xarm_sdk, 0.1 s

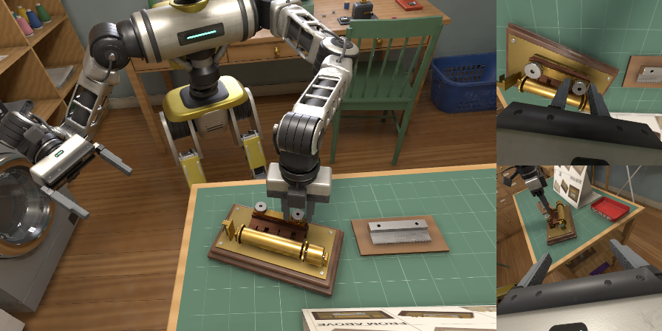R 397 -303 977, 63 59 -50, 69 -73 0, 110. L 557 40 897, 0 0 -100, 54 84 0, 34. Base. Camera 891 -141 1413, -69 19 -70, 35 93 -10
right.set_servo_cartesian([396.5, -303.2, 977.5, 179.7, -59.9, 43.6])
right.set_gripper_position(850)
left.set_servo_cartesian([556.6, 40.2, 897.3, -179.8, 0.1, 147.2])
left.set_gripper_position(264)
base.move(0.0, 0.0, 0.0)

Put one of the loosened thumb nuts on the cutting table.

right.set_servo_cartesian([396.5, -303.2, 977.7, 179.6, -59.9, 43.7])
left.set_servo_cartesian([556.6, 40.2, 897.3, -179.9, 0.2, 147.5])
